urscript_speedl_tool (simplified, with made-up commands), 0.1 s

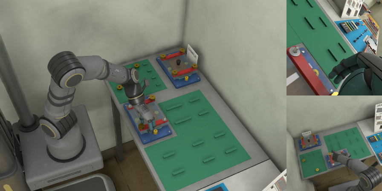R 14 1063 787, 0 100 0, 56 0 -83, 36, tips 8 12 104, 18 61 105, 3 61 105. Base. Camera 1923, 0 75 66, 100 0 0

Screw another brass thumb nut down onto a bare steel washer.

speedl(in_tool([-0.088, -0.029, -0.002, 0.00, 0.00, 0.00]), a=5)
rq_move(163)
set_thumb([-0.011, -0.007, 0.006])
set_index([0.000, 0.000, 0.000])
set_middle([0.000, 0.000, 0.000])
set_base([0.004, -0.001, 0.00])
